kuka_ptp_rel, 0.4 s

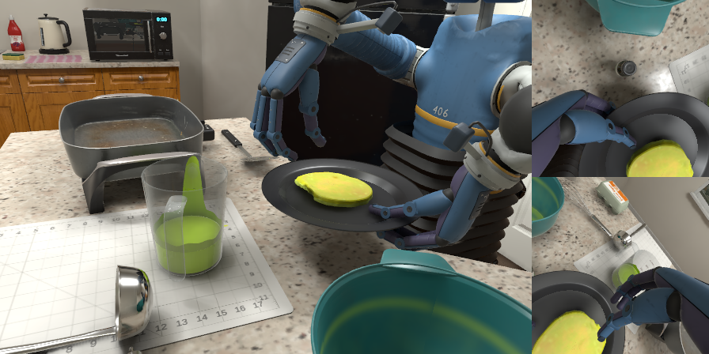R joints 116 -15 -91 50 -90 86 -120, 768 367 180, -27 -3 -96, 96 10 -27, 40, tips 15 14 144, 23 69 142, 6 69 142, -11 70 138. L joints 71 80 -51 108 104 -78 136, 676 452 92, 36 -84 -41, 4 -43 90, 4, tips 14 -36 145, 23 -56 143, 6 -54 143, -10 -54 138. Torso joints 266. Camera 1023 836 371, -35 -84 -42, -93 36 4

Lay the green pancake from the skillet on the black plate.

R: PTP_REL {A1 0.79, A2 -0.35, A3 0.53, A4 -1.15, A5 0.43, A6 0.75, A7 -0.81}
R: GRIP(40.3)
L: GRIP(0.0)
